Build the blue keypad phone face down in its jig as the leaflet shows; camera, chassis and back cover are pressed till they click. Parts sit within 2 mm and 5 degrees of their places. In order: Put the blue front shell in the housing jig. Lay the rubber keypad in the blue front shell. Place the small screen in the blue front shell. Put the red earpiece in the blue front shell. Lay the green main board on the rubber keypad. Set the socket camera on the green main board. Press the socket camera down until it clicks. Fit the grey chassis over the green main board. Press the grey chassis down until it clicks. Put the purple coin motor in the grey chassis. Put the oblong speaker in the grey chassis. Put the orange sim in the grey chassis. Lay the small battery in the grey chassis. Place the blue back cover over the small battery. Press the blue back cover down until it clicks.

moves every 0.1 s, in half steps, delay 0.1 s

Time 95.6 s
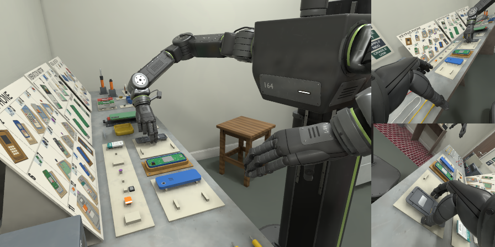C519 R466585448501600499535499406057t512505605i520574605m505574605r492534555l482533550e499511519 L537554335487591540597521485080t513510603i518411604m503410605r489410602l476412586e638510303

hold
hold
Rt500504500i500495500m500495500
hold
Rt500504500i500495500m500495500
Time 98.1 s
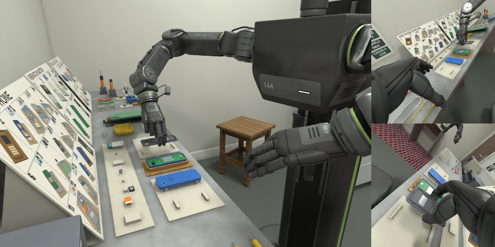C519 R477575418501600500535499406044t513510604i520567605m506567605r491535549l482535544e489506506 L537554335487591540597521485080t513510603i518411604m503410605r489410602l476412586e638510303

R531524426
R524522445
R517516464
R510510479498500500500
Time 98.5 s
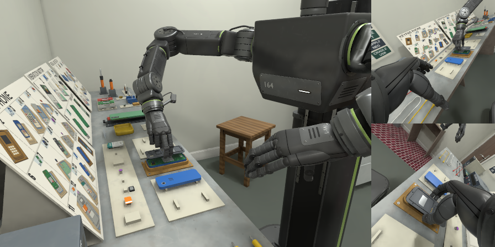C519 R482579406501600499535499407044t513510604i520567605m506567605r491535549l482535544e482505494 L537554335487591540597521485080t513510603i518411604m503410605r489410602l476412586e638510303

R506504491
hold
hold
hold
hold
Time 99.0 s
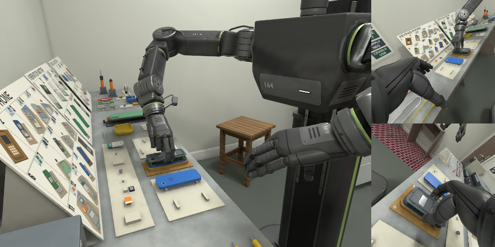C519 R482580404501600499536498407044t513510604i520567605m506567605r491535549l482535544e481505492 L537554335487591540597521485080t513510603i518411604m503410605r489410602l476412586e638510303

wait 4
R502502502
R502504502
R502508502
R500508502
hold
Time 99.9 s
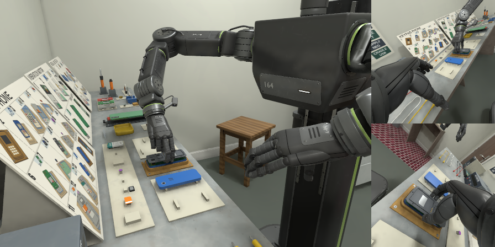C519 R482581404501600499535498407044t513510604i520567605m506567605r491535549l482535544e481505492 L537554335487591540597521485080t513510603i518411604m503410605r489410602l476412586e638510303

R500504500
R502502500
hold
hold
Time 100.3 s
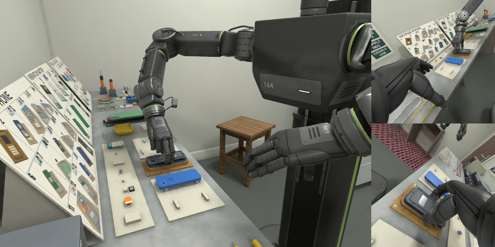C519 R482582404501600499535498407044t513510604i520567605m506567605r491535549l482535544e481506491 L537554335487591540597521485080t513510603i518411604m503410605r489410602l476412586e638510303

R502500502
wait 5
Rt500504500i500498500m500498500
Rt500499500i500499500m500499500
Ri500501500m500501500
Rt500499500i500502500m500502500
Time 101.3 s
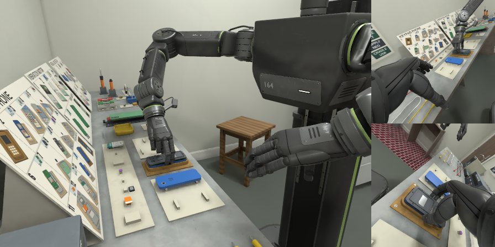C519 R482582404501600499536498407045t513509605i520567606m506567605r491535549l482535544e481506491 L537554335487591540597521485080t513510603i518411604m503410605r489410602l476412586e638510303

Rt500498500i500503500m500503500
Rt500497500i500503500m500503500
Rt500497500i500504500m500504500r500500502l500500501
Rr500499504
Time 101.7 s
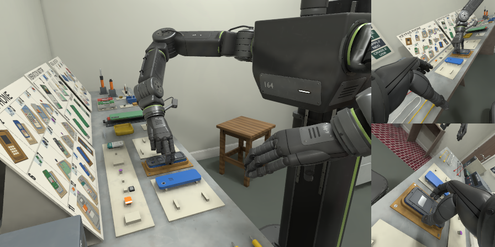C519 R482582404501600499536498407050t513507605i520570606m506570605r491535549l482535544e481506491 L537554335487591540597521485080t513510603i518411604m503410605r489410602l476412586e638510303

Rr500500503l501498503
Rr500500503l501498503
R502496502l500499502
R502492502r500500502l500500501
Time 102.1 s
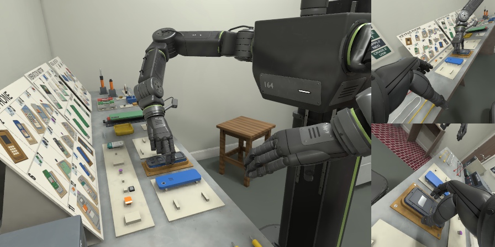C519 R482582404501600499536498407055t512505605i520573606m506573605r491535552l482533547e481506491 L537554335487591540597521485080t513510603i518411604m503410605r489410602l476412586e638510303

R502484502l500500501
R502476500r500500501l500500501
R502472500r500500501l500500501
R502474500l500500501
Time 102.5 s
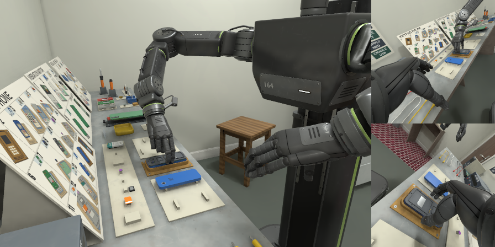C519 R482580404501600499536498407055t512505605i520573606m506573605r491534554l482533548e481505492 L537554335487591540597521485080t513510603i518411604m503410605r489410602l476412586e638510303

R502482502l501500501
Rr500499501l501500501
hold
hold
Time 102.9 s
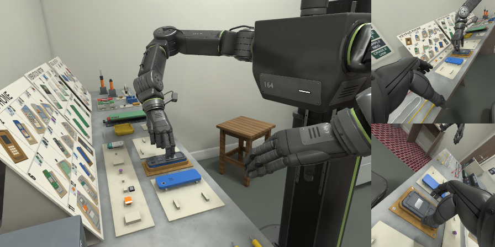C519 R482577404501600499536498407055t512505605i520573606m506573605r491534555l482533549e482504493 L537554335487591540597521485080t513510603i518411604m503410605r489410602l476412586e638510303

R500498500
hold
Ri500501500
Rt514506501i501508499m499504500r500500501
Rt537527495i501519496m499514500r500499512l500498504
Rt546547481i502537484m499533496r498520539l497506524
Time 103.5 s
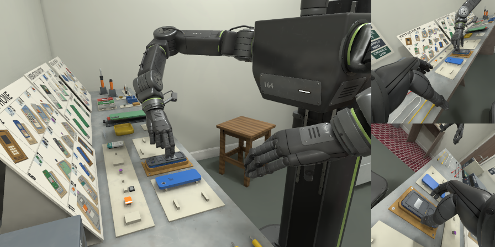C519 R482577404501600499536498407056t515506605i520575605m506574605r491533556l482533550e482504493 L537554335487591540597521485080t513510603i518411604m503410605r489410602l476412586e638510303

Rt532562466i501534483m499546485r493563540l489533537
Rt502559461i501526482m499540481r494588511l482564521
Rt486540473r496569488l486564498
Rt489516490i500503497m499505495r500524488l494535490
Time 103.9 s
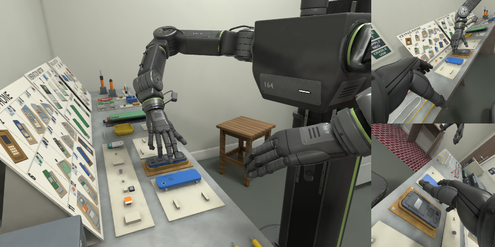C519 R482577404501600499536498407037t563567575i522614588m504621594r486589601l470561588e482504493 L537554335487591540597521485080t513510603i518411604m503410605r489410602l476412586e638510303

Rt495502500i497491508m499495504r501502498l500510493
Rt497488509i492467521m499464517r501483510l500496502
Rt489477511i492440522m500425504r503443509l506468511
Rt479466506i496434511m502420473r505422481l513440495
